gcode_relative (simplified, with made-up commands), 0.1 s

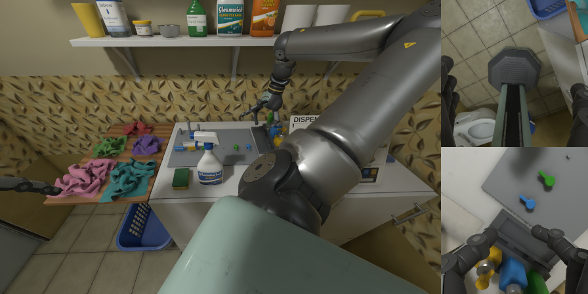R 204 -655 1034, 11 11 -99, 96 -26 8, 37, tips 0 -28 145, 23 99 133, 0 27 147, -23 102 129. L 484 29 1132, 0 0 -100, 0 -100 0, 126, tips 0 76 145, 23 -74 147, 0 -74 147, -23 -74 147. Base. Head -61 42. Camera 94 -75 1409, 36 -64 -68, -87 -49 0

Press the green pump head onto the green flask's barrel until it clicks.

T1 G91 G1 X11.3 Y15.6 Z-13.2 A-0.3 B-0.1 C-0.4 S37.2
